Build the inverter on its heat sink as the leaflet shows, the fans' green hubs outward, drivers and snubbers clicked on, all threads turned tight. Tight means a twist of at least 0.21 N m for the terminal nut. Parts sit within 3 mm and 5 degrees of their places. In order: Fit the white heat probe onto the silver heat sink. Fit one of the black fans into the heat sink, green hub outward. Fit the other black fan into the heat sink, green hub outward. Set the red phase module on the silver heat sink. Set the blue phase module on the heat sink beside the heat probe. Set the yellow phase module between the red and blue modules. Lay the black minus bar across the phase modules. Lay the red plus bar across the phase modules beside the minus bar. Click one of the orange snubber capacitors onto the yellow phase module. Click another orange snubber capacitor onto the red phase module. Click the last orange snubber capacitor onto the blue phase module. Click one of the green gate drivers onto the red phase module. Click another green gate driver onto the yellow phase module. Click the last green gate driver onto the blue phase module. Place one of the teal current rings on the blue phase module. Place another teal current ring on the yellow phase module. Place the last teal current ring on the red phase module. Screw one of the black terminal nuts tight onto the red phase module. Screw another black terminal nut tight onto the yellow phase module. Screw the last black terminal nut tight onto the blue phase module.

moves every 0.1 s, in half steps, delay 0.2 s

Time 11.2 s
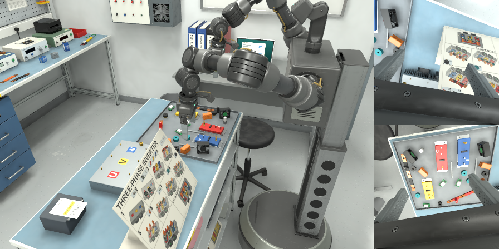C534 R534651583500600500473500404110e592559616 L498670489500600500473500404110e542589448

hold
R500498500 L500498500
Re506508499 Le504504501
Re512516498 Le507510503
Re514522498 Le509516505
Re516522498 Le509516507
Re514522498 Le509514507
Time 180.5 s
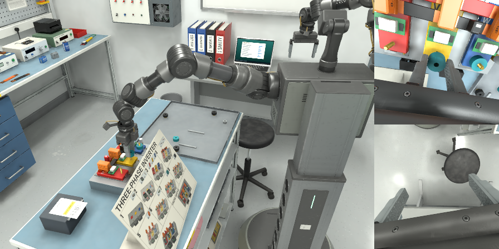C534 R649651626500600500401500511110e691565570 L432710501499600499530501595031e492607508

L502518500
L504504499
hold
L502504500500500500500
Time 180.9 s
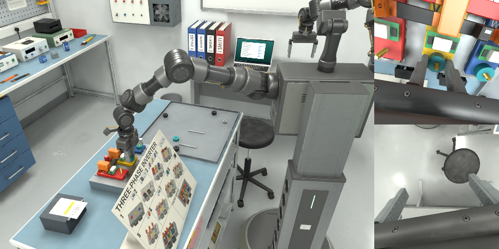C534 R649651626500600500401500510110e691565570 L432715501500600499530501595031e490610508

hold
hold
L502502500500500500512
L502500500
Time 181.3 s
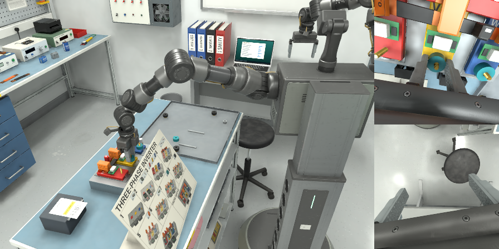C534 R649651626500600500401500510110e691565570 L432715501499600499530501595031e490610508

hold
L500498500
hold
hold
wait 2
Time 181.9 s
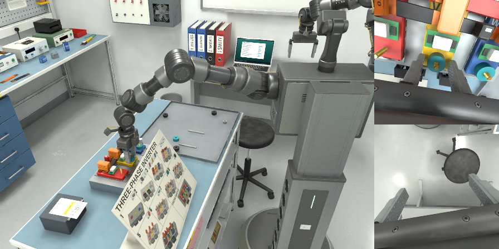C534 R649651626500600500401500510110e691565570 L432715501499600499530501595043e490610507

L502478502
L505456505
L517444520
L534452539500498500503
L556476564
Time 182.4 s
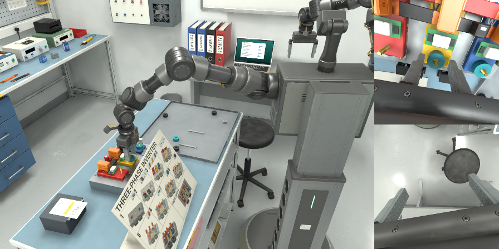C534 R648651625500600500401500510110e691565570 L433711501499600499530501595043e492607508

L571500584
L579518595
L581524599502498498500e509482509
L583530599e503492510
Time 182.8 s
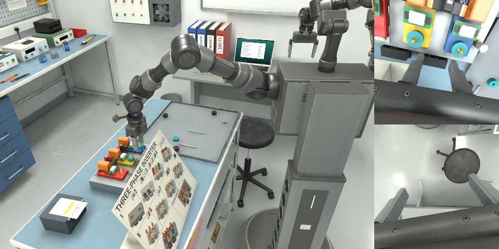C534 R649651625500600500401500510110e691565570 L443706513499600499529501596046e497596510

L581530597500498500500
L581534595500498500500
L581538595
L576542592
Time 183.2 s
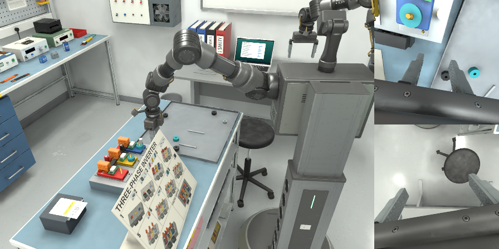C534 R649651625500600500401500510110e691565570 L459711533499600499528501596046e498594513

L569540583500498500500
L554534565
L539524543
L522514523
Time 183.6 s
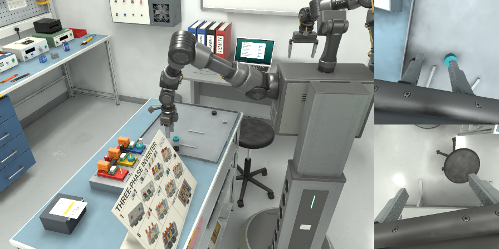C534 R649651626500600500401500510110e691565570 L475719552499600499527501596046e493598521

hold
hold
hold
L500516500
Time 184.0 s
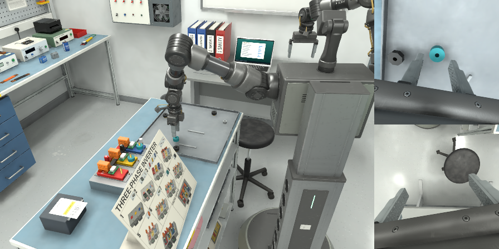C534 R649651626500600500401500510110e691565570 L480723558499600499527502596046e491601525

L498534500
L498542500
L498536498500500500460
L502522500500500500460
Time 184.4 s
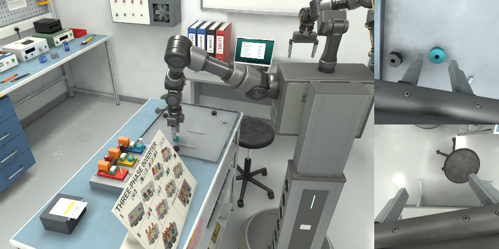C534 R649651625500600500401500510110e691565570 L480727558499600499527501596046e488605527

L502508500500500500460
L500500500500500500468
hold
hold
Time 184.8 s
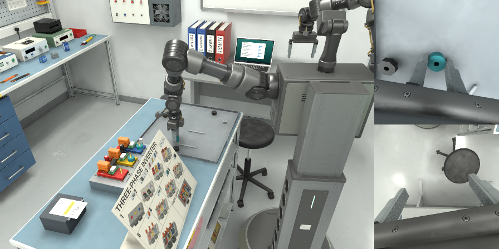C534 R649651625500600500401500510110e691565570 L480731558500600499527501596031e487607528

hold
hold
hold
L497480496
L491456493
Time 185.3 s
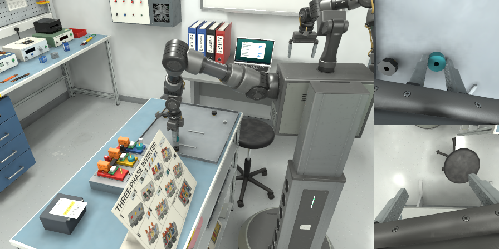C534 R649651625500600500401500510110e691565570 L480731558500600499527501596030e487607528

L469438482500502500500
L447432468500504500500
L423434455500506500500
L409440449500508500500
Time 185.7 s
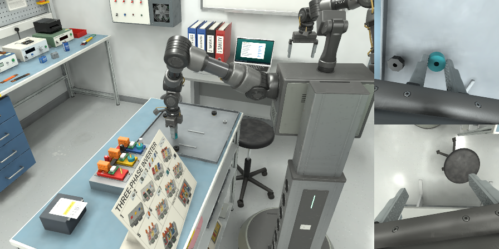C534 R649651626500600500401500510110e691565570 L477724556499600499527501596030e490602525

L407452449500510500500
L414462452500508500500
L432474462500506500500
L453482473500504502500
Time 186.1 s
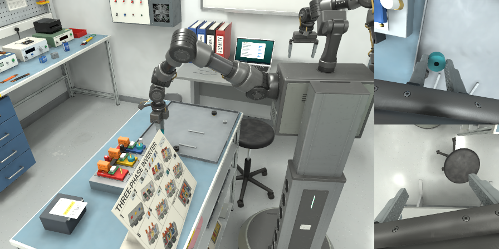C534 R649651625500600500401500510110e691565570 L460712546500600499532501595030e495595521

L476492485
hold
hold
hold
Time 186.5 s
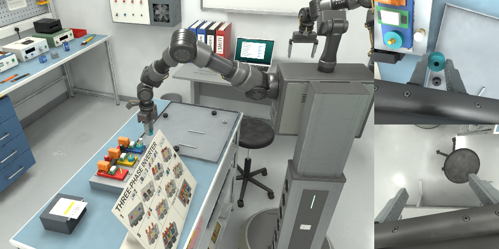C534 R649651625500600500401500510110e691565570 L449708540499600499535501593030e495595520

hold
B500500501
B500500511
B500500529
R498500498 L499500496 B500500545
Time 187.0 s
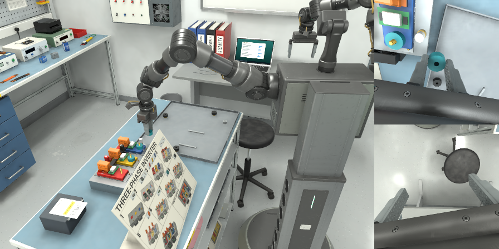C534 R648651626500600500401500510110e691565570 L449708540499600499535501594030e495595520

B500500551
B500500545
B500500528
R505500503
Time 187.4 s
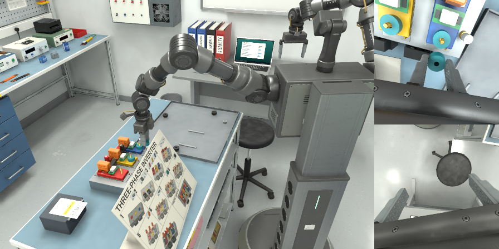C534 R634651626500600500400500498110e684565576 L447708516499600499523501597030e495595505

R507500505 L505496505
hold
R502500500
hold
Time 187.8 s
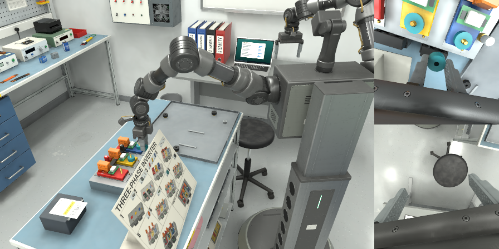C534 R631651626500600500400500495110e681565578 L447708511499600499520501598030e495595498

hold
hold
hold
L487486480500502500500
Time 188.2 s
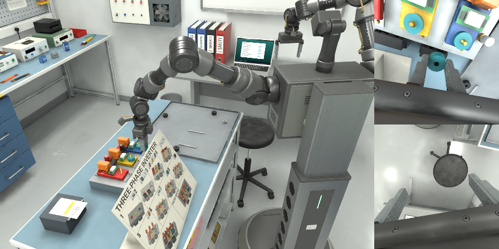C534 R631651626500600500400500495110e681565578 L447708510499600499520501598030e495595498

L471476456500504500500
L450472424500506500500
L437476404500508500500
L428488394500508500500
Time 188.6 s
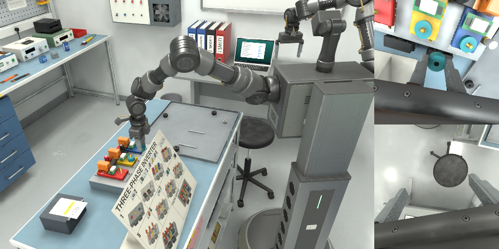C534 R631651626500600500400500495110e681565578 L443705505500600499522501597030e496595498

L430504399500510502500
L443514417498508502500
L461512443
L481506470498502500500
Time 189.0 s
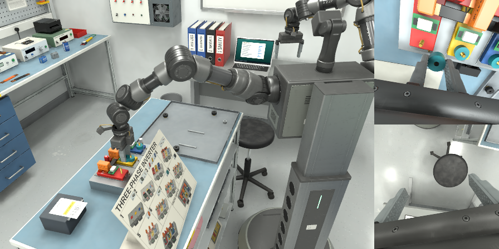C534 R631651626500600500400500495110e681565578 L429703484500600500528500596030e492602495

L495500491
hold
hold
hold
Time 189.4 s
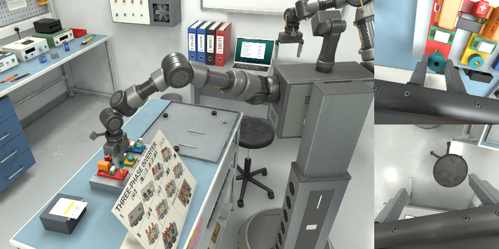C534 R631651626500600500400500495110e681565578 L426705479499600499530501595030e489608495

L500506500
L500512500
L500518502
L500522502
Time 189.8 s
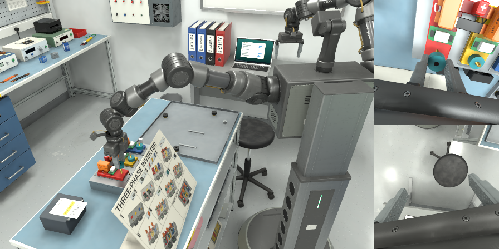C534 R631651626500600500400500495110e681565578 L426706479499600499530501595030e489609495

L500530500
L500534500
L500532500
L500526500
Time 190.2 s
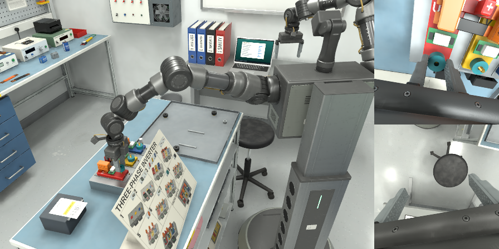C534 R631651626500600500400500495110e681565578 L426711479499600499530501595030e488612494

L502516500
hold
hold
hold
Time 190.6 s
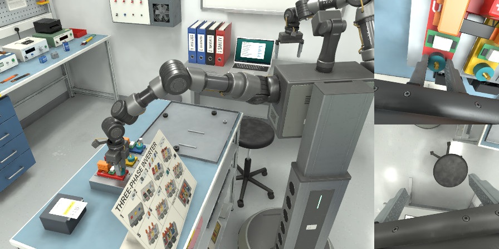C534 R631651626500600500400500495110e681565578 L426715479499600499530501596030e487615494

L500504500500500500513
L500502500
hold
hold
hold
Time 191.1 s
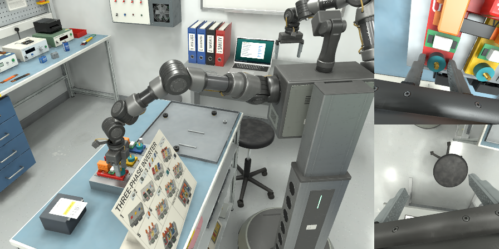C534 R631651626500600500400500495110e681565578 L425715479499600499530501596043e487615494

hold
hold
hold
L500476502
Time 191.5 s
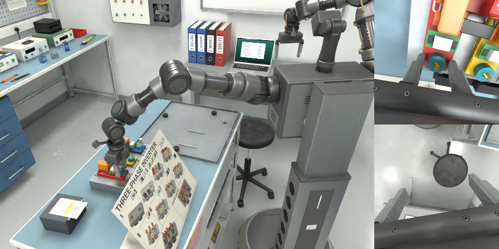C534 R631651626500600500400500495110e681565578 L426715479499600499530501596043e487615494

L503452506500498500500
L513442520500490500500
L525452543500480500497
L539472573500460500500
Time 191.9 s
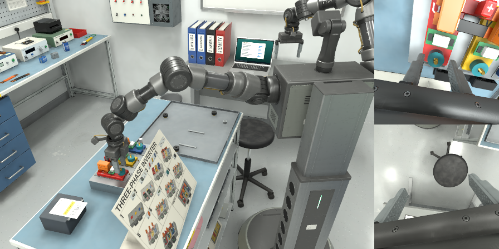C534 R631651626500600500400500495110e681565578 L426709480499600499528501596043e488612494

L555490597502444500500
L567502607502428498500
L574504604500420498500
L579506597500416500500
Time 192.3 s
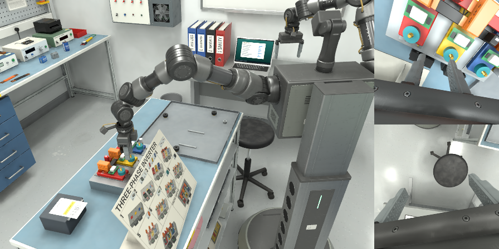C534 R631651626500600500400500495110e681565578 L435704496499600499497501600040e493602495

L584506591500414500500
L587508584502414500500
L593510579502416498500
L596516573502422498500
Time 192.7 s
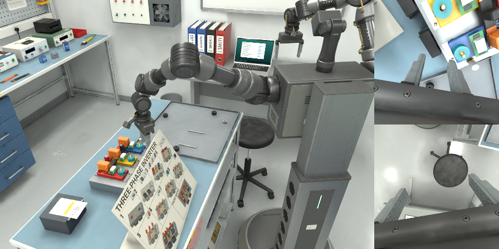C534 R631651626500600500400500495110e681565578 L451706515499600498441501581040e496598491

L597526566500428498500
L587550556500442500500
L573572544502456498500
L557570532502470498500
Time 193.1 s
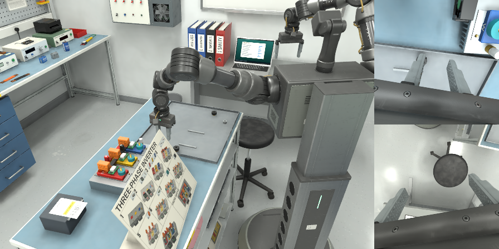C534 R631651626500600500400500495110e681565578 L472711531500600499407500536040e495603489

L537552521500482498500
L522526509500492500500
hold
hold
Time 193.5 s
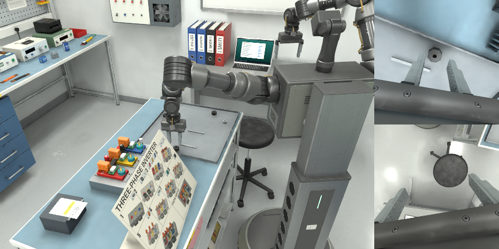C534 R630651626500600500400500495110e681565578 L481723536501600499402501521040e489610493

hold
hold
L498520502
L500536502500502500500
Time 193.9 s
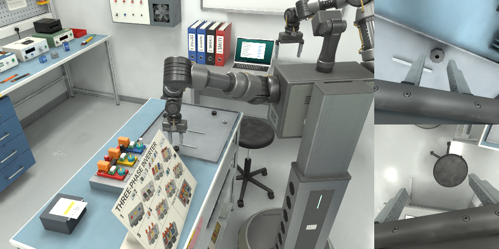C534 R631651626500600500400500495110e681565578 L481723536501600499402501521040e489610493

L500542502
L500534502500502500460
L500522502
L502510500
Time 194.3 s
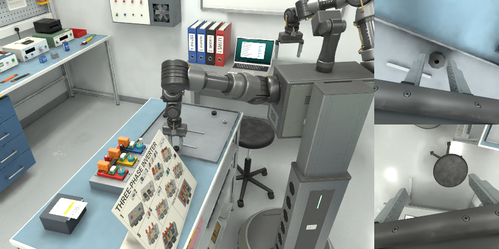C534 R631651626500600500400500495110e681565578 L481729536501600499402501522040e487614495

hold
hold
hold
hold
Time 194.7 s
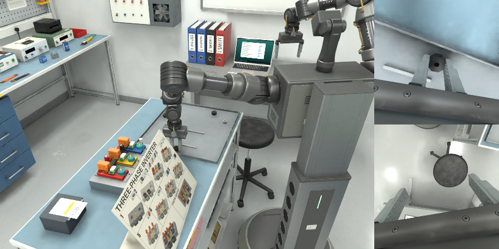C534 R631651626500600500400500495110e681565578 L481731536501600499403501523026e486616496

hold
L496476499500498500500
L485454496500494500500
L458438490500480500500
L431436484500464500500e521472479
L409436473500446500500
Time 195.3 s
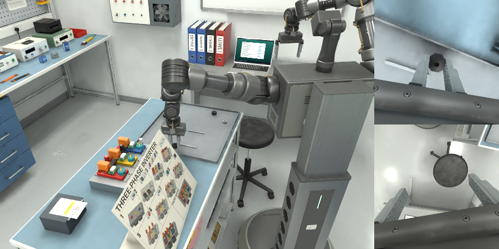C534 R631651626500600500400500495110e681565578 L479726536501600499402501519026e487613494

L400438466500434500500
L403440458500426500500
L410442453500422500500
L419454447498420500500
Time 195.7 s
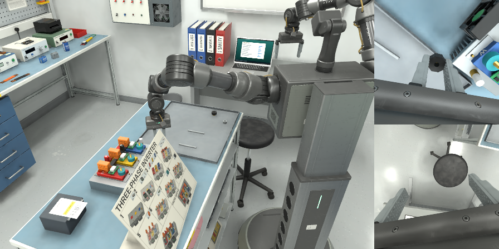C534 R631651626500600500400500495110e681565578 L460712530501600500402501480026e491607490

L429468446498420500500
L435482441498418502500
L440490436500420502500
L445494427500420500500
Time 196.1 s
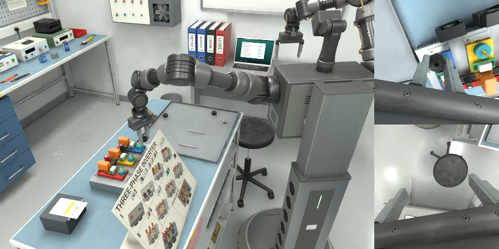C534 R631651626500600500400500495110e681565578 L443703518501600500434501425026e492607489

L450494421500420500500
L455498412498420500500
L457502403498420500500
L465508400498430500500
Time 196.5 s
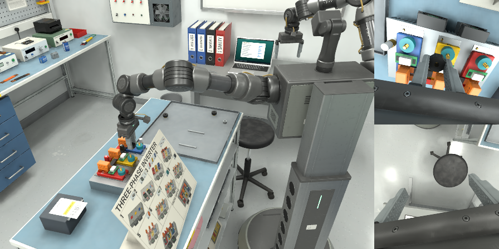C534 R631651626500600500400500495110e681565578 L432703502501600501486502401026e490613487

L473512401498440502500
L482512420498458502500
L491508443498472500500
L496502472
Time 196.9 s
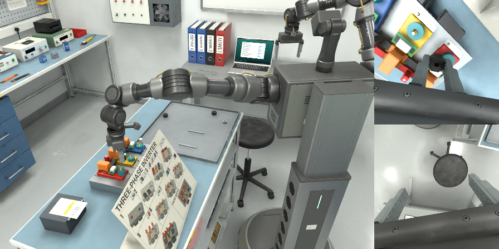C534 R631651626500600500400500495110e681565578 L426705482500600502529501404026e488620486

L499500492500496500500
hold
hold
hold
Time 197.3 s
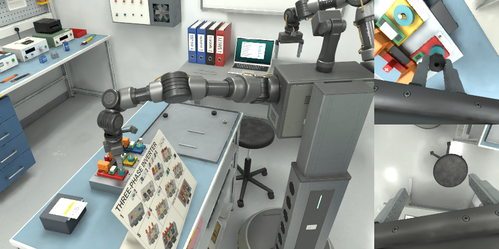C534 R631651626500600500400500495110e681565578 L425705479500600501534501406026e487622486

L502510500
L500520500
L500528502
L500526500
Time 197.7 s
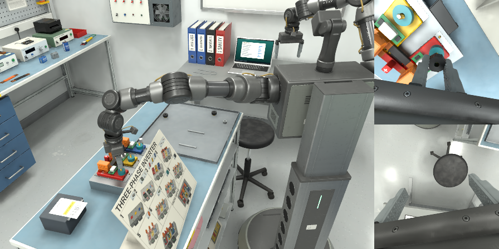C534 R631651626500600500400500495110e681565578 L426707479500600501534501406026e488622486

L500518500
hold
hold
hold
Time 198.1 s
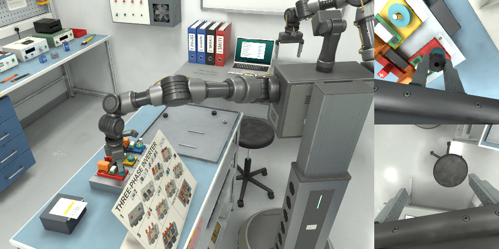C534 R631651626500600500400500495110e681565578 L425710479500600501534501406026e487625486

L502508500500532500500
L502508500500566500500
L502508500500594500500
L502508500500610500500
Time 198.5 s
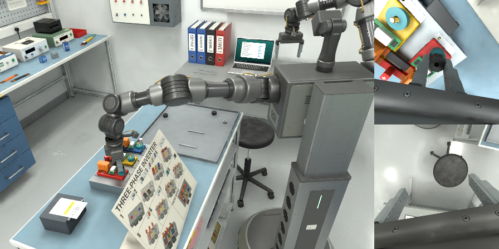C534 R631651626500600500400500495110e681565578 L425710479500600501514501401026e487623486

L502508498500618500500
L502508498500620498500
L502508498498618498500
L502508498498618500500
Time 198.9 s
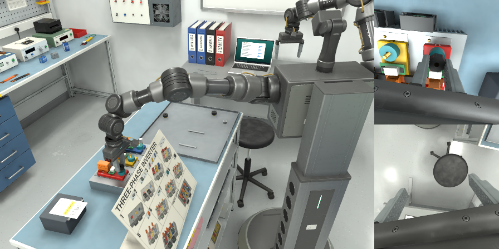C534 R631651626500600500400500495110e681565578 L425710479500600501448501415026e487620488

L502508498500618500500
L501508496498618500500
L501508496498618500500
L499506496498618500500
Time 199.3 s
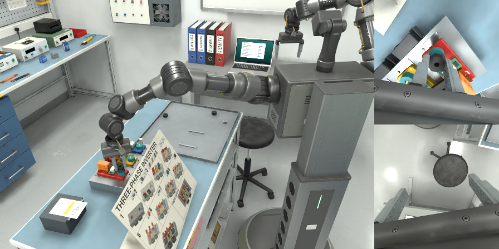C534 R631651626500600500400500495110e681565578 L426710479501600500402501481026e488615491

L499506496498618500500e493488531
L499506496498620500500
L499506496498620500500
L499506496498618500500
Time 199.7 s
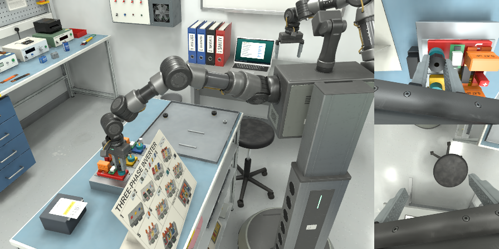C534 R631651626500600500400500495110e681565578 L426710479500600500426500567026e487612497

L497506496498618500500
L497506496498618500500
L497506496498620500500
L497506496500618500500
